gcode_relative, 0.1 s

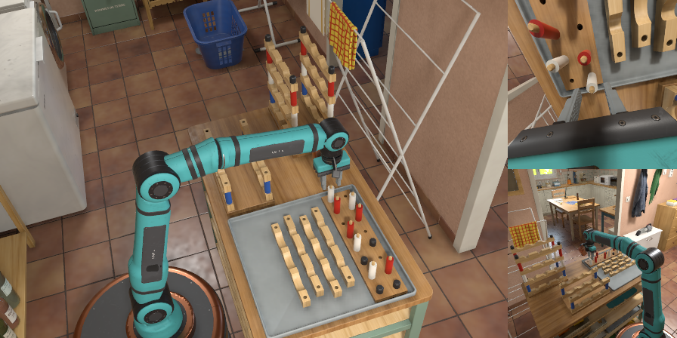R 704 257 946, 0 0 -100, -95 -32 0, 42. Base. Camera 610 -987 2300, -9 70 -71, 100 4 -8

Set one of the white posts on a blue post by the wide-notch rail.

G91 G1 X0.3 Y0.2 Z-7.0
